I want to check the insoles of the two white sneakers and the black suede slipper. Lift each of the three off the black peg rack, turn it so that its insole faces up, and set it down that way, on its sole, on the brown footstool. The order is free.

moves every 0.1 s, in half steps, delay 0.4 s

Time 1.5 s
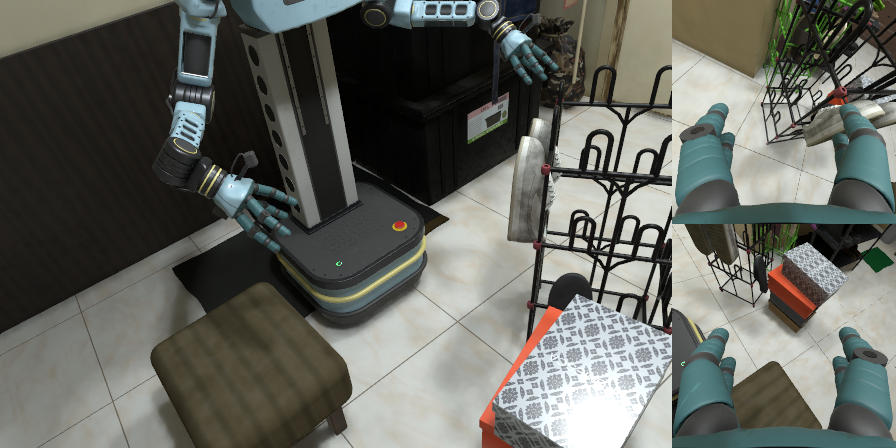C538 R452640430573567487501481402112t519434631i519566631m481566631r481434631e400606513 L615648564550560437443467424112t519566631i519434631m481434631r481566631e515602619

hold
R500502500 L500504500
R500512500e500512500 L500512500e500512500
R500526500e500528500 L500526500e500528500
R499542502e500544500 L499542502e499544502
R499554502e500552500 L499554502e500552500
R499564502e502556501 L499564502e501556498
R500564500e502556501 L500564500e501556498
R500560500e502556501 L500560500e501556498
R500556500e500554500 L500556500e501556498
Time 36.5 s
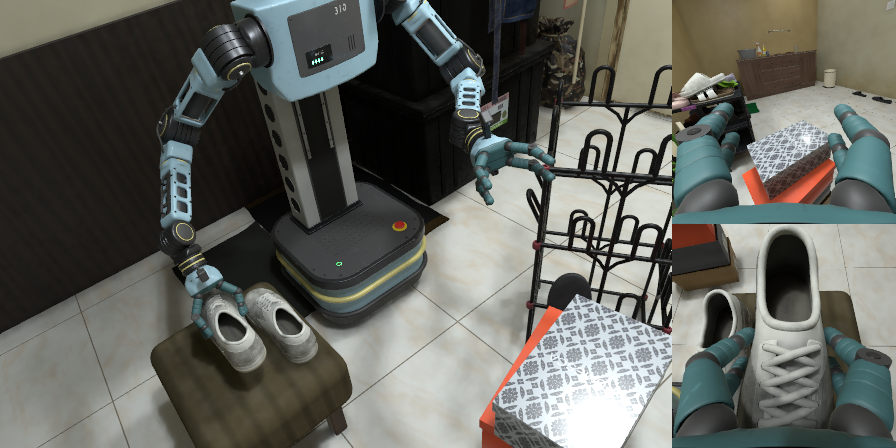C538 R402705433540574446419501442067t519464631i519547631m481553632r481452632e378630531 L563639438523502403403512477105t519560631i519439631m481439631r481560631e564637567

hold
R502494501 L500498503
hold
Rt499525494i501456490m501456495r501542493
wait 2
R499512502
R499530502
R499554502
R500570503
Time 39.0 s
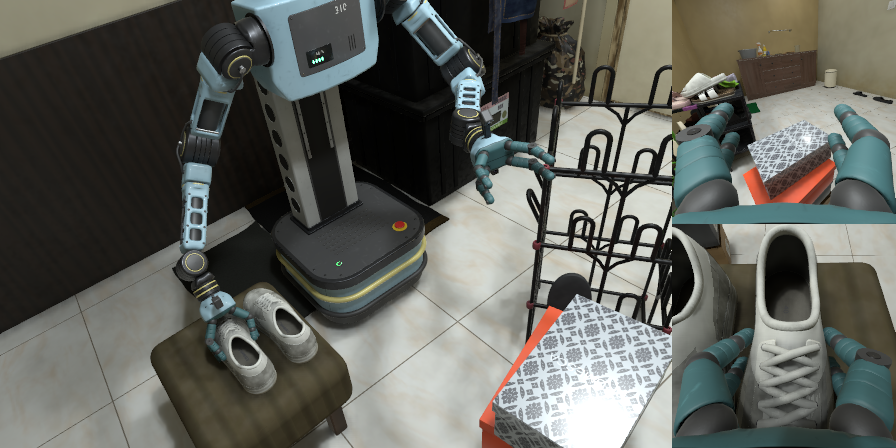C538 R403728433539574445419499441067t518463631i519546631m481553631r481452632e389641523 L563639438523502403403512477105t519560631i519439631m481439631r481560631e564637567

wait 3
Rt500525495i501458492m501459496r501540494
Rt500512499i500479499m500480501r500520500
Rt500499500i500501500m500501500r500499500
Rt500498500i500502500m500502500r500498500
Rt500496500i500504500m500504500r500496500
Rt500482500i500511500m500511500r500489500
Rt500476500i500516500m500512500r500484500
Rt500483500i500509500m500508500r500490500
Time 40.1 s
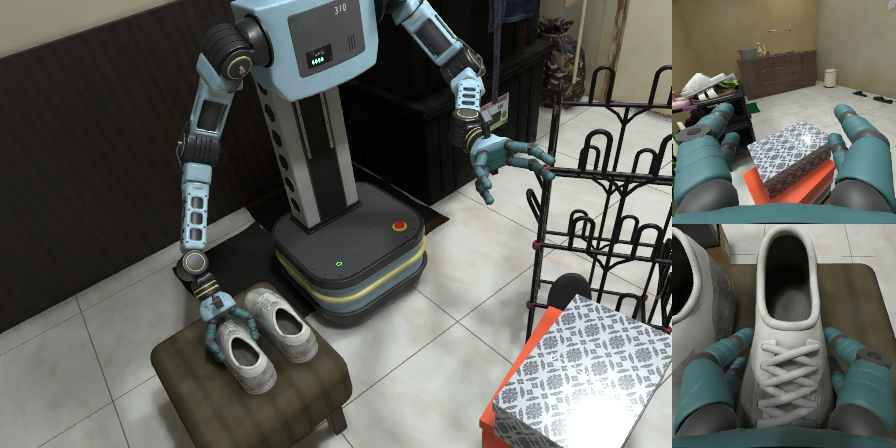C538 R403728433539574445419499441071t519461631i519549631m481555631r481449631e389641524 L563639438523502403403513477105t519560631i519439631m481439631r481560631e564637567

Rt500494500i500502500m500501500r500499500
R500500503t500501500m500495500r500502498
Rm500493500r500502498
Rr500502499
hold
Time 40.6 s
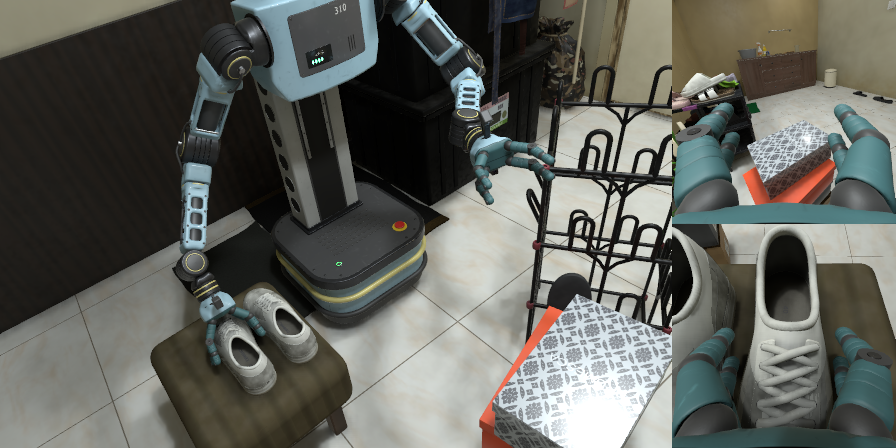C538 R403728433539574445419499441105t519440631i519561631m481566631r481438632e389641524 L563639438523502403403513477105t519560631i519439631m481439631r481560631e564637567

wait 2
R498488503501500498500
R493474510502500497500
R489450516
R484428523
R485410526
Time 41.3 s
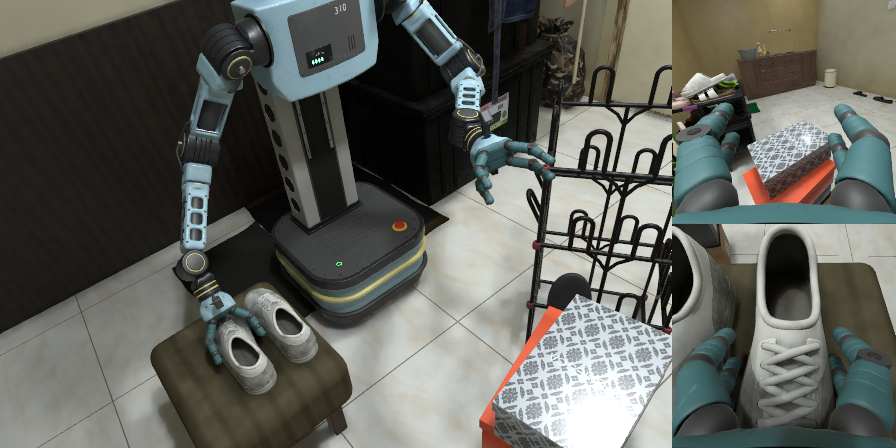C538 R403728433539574445419499441102t519441631i519559631m481559631r481441631e389641524 L563639438523502403403513477105t519560631i519439631m481439631r481560631e564637567

R485400526
R501398513502496497500
R526400494505490493500
R561410469505482489500
R586422450507478486500
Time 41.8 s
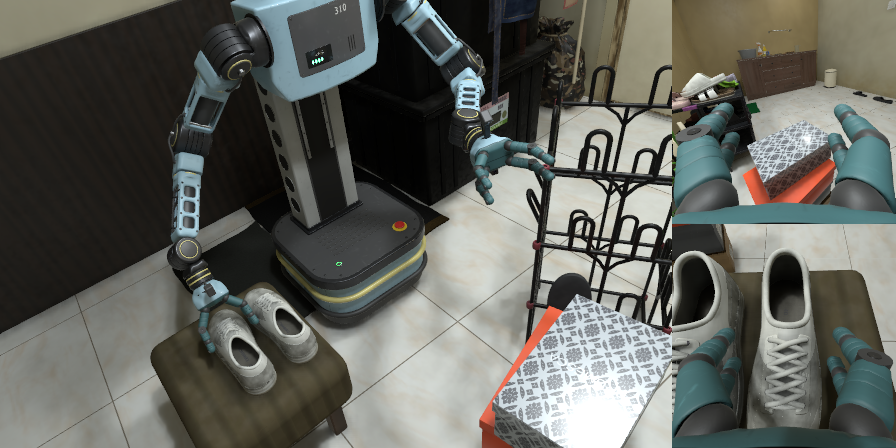C538 R400716437540574446419501442102t519441631i519559631m481559631r481441631e381633532 L563639438523502403403513477105t519560631i519439631m481439631r481560631e564637567

R601430439507474486500
R608430436510474485500e485498406
R609428437509474487500e490496403
R609424442509476487500 L500498503
R608420443510478490500
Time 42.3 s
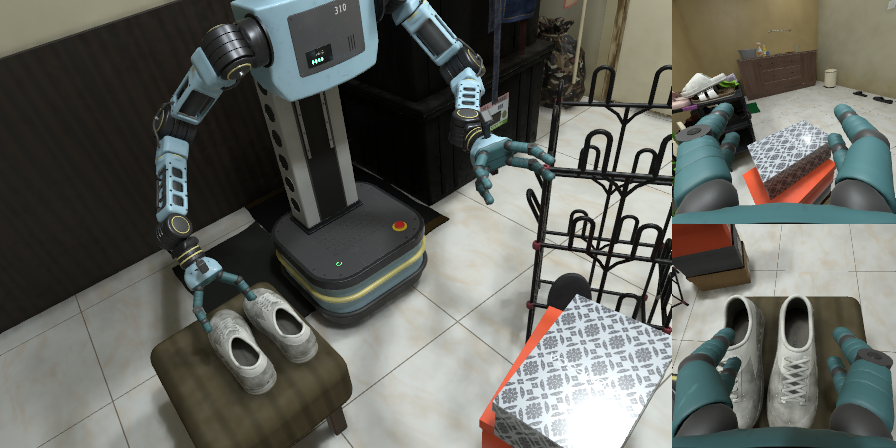C538 R409697432549573452425507435102t519441631i519559631m481559631r481441631e375628527 L563639438523502403403512477105t519560631i519439631m481439631r481560631e564637567

R607418448508478491500
R606414449508478491500
R605412454507478493500
R603406457507480493500
R601402460506482495500
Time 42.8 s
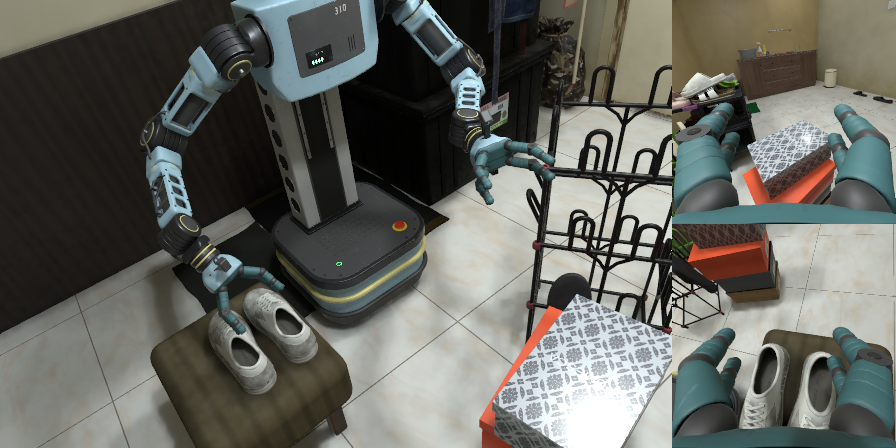C538 R432683420562571467438519424102t519441631i519559631m481559631r481441631e374627507 L563639438523502403403513477105t519560631i519439631m481439631r481560631e564637567

R598398464507482497500
R598396468506484499500
R594392473504484501500
R594388477503486502500
R591384481503486502500
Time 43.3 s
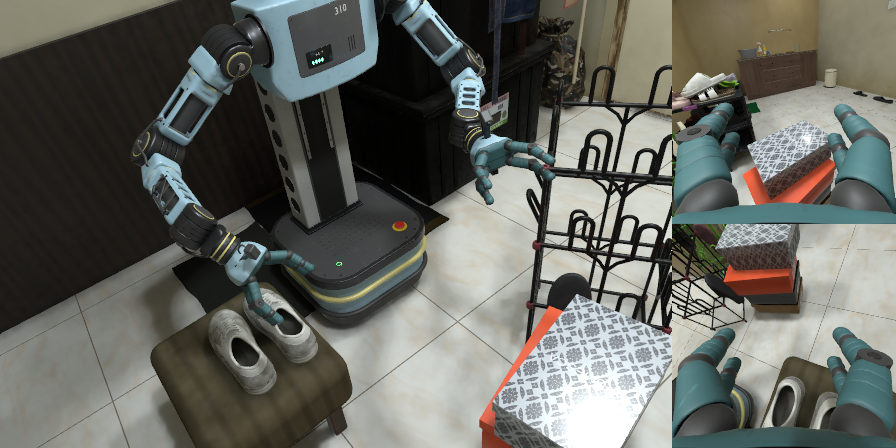C538 R454665411569570481451526417102t519441631i519559631m481559631r481441631e380623486 L563639438523502403403513477105t519560631i519439631m481439631r481560631e564637567

R588382486504488505500
R587380490503488507500
R584378495501490508500
R582374501501490508500
R578372503500492510500
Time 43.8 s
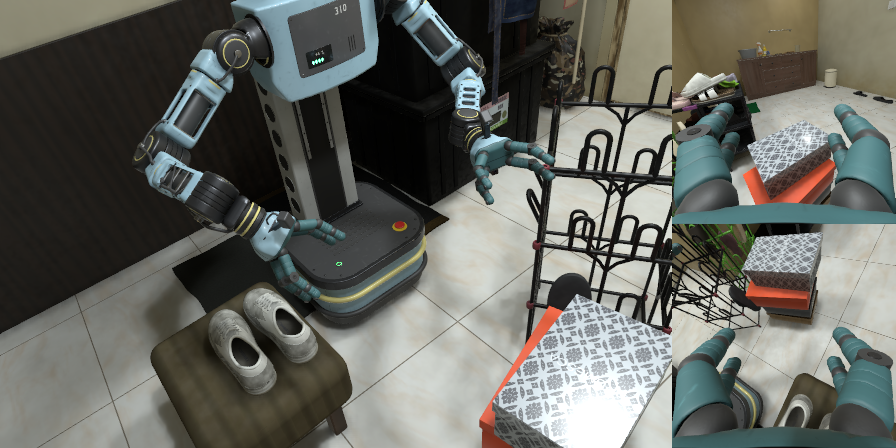C538 R473643405569572491459528413102t519441631i519559631m481559631r481441631e392617469 L563639438523502403403513477105t519560631i519439631m481439631r481560631e564637567

R575368508499492512500
R572368511498494513500
R569366516499494516500
R567366520497496518500
R563370522497496518500
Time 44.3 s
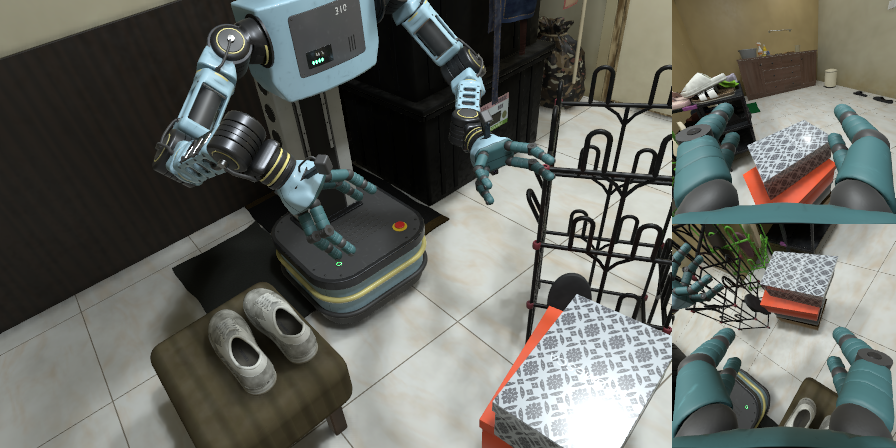C538 R488621404565576497463528411102t519441631i519559631m481559631r481441631e407611458 L563639438523502403403513477105t519560631i519439631m481439631r481560631e564637567

R556378524496498517500
R546396522495500514500
R533418518496500512500
R521446515
hold
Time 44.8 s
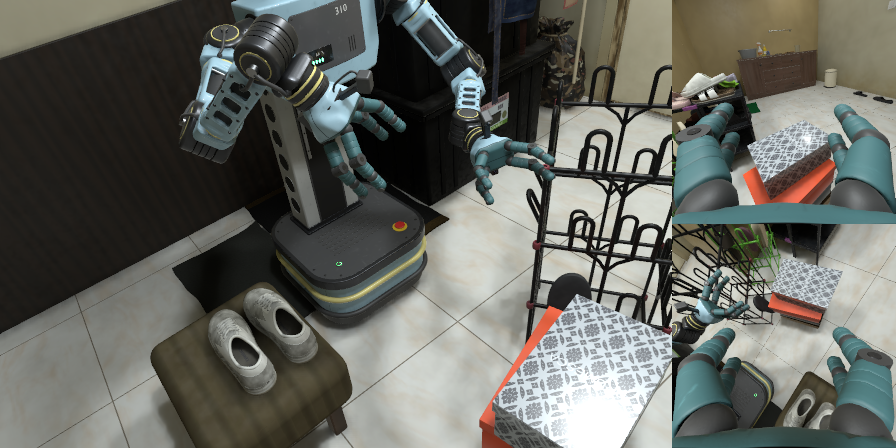C538 R504592407555584499464523409102t519441631i519559631m481559631r481441631e432590449 L563639438523502403403512477105t519560631i519439631m481439631r481560631e564637567

hold
hold
hold
hold
hold
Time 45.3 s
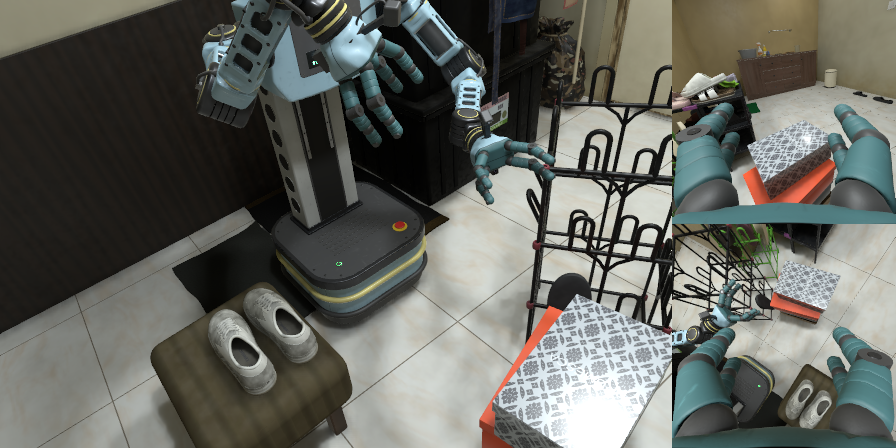C538 R509578410549587498463519409102t519441631i519559631m481559631r481441631e440580450 L563639438523502403403512477105t519560631i519439631m481439631r481560631e564637567

R499500502
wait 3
R500500503
R500504503 L499502502
R500510503e498508499 L499508502e500508497
R499516502e498516499 L500518503e500518497
R499524502e500524500 L500526503e501528498
R499532502e502534501 L502534501e501536498
